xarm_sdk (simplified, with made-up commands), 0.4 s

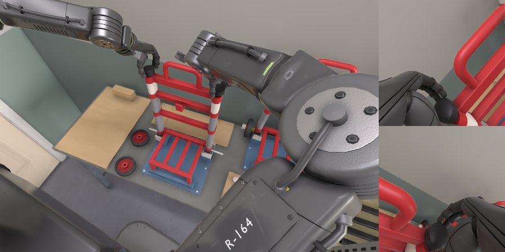R 580 -99 458, -1 0 -100, 97 -23 -1, 44, tips 12 11 105, 20 68 105, 5 68 106, -8 33 53, -18 33 47. L 554 132 458, -2 0 -100, -100 6 2, 44, tips 13 -11 105, 20 -68 105, 6 -68 106, -8 -34 53, -18 -33 48. Base. Camera 162 -223 890, 50 27 -83, 47 -88 0
right.set_servo_cartesian([580.5, -98.6, 457.9, -179.3, 0.4, 77.0])
right.set_gripper_position(466)
right.move_thumb(12.3, 11.2, 104.6)
right.move_index(19.6, 68.2, 105.3)
right.move_middle(5.5, 67.6, 105.6)
right.move_ring(-8.2, 33.3, 53.1)
right.move_little(-17.9, 32.5, 47.3)
left.set_servo_cartesian([554.4, 131.7, 457.6, 178.9, -0.2, -93.2])
left.set_gripper_position(466)
left.move_thumb(12.9, -10.8, 104.8)
left.move_index(19.9, -67.5, 105.5)
left.move_middle(5.7, -67.7, 105.5)
left.move_ring(-8.1, -33.9, 52.8)
left.move_little(-17.9, -33.1, 48.0)
base.move(0.0, 0.0, 0.0)

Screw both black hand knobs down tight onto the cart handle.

right.set_servo_cartesian([580.4, -97.9, 458.0, -179.4, 0.0, 133.6])
right.set_gripper_position(470)
right.move_thumb(12.1, 11.0, 104.6)
right.move_index(19.5, 68.1, 105.3)
right.move_middle(5.4, 68.4, 105.5)
right.move_ring(-8.3, 33.5, 54.3)
right.move_little(-17.9, 32.5, 49.4)
left.set_servo_cartesian([555.1, 133.2, 458.3, 179.8, -0.1, -36.4])
left.set_gripper_position(468)
left.move_thumb(13.1, -10.7, 104.7)
left.move_index(19.6, -67.9, 105.5)
left.move_middle(5.7, -67.8, 105.5)
left.move_ring(-8.5, -34.7, 54.3)
left.move_little(-17.9, -33.1, 49.0)
base.move(0.0, 0.1, 0.0)
